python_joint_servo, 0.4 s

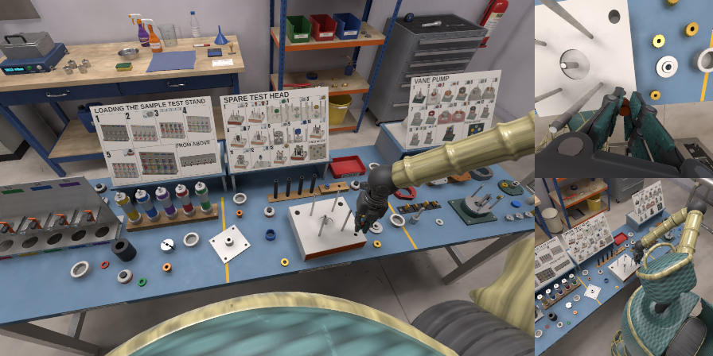R joints 137 64 0 126 -102 -43 79, 476 -466 136, 0 -1 -100, -46 -89 1, 13. Torso joints 839. Head -16 48. Camera 127 -24 886, 64 -19 -74, -28 -96 0
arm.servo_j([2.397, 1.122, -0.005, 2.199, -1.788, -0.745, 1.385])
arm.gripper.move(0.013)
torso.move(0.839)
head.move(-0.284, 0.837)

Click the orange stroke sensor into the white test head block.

arm.servo_j([2.328, 1.120, 0.025, 2.180, -1.823, -0.719, 1.410])
arm.gripper.move(0.008)
